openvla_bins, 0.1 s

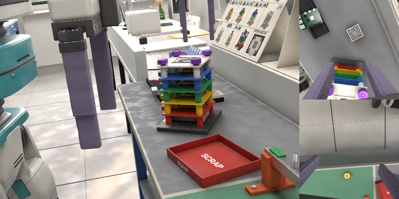R -68 25 508, 11 95 30, 4 -31 95, 128. L 139 -179 1050, 11 94 31, 98 -6 -17, 62. Base. Camera 379, -11 -95 -30

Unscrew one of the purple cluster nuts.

128 128 128 128 128 128 255 122 127 119 132 166 142 124 128 128 128
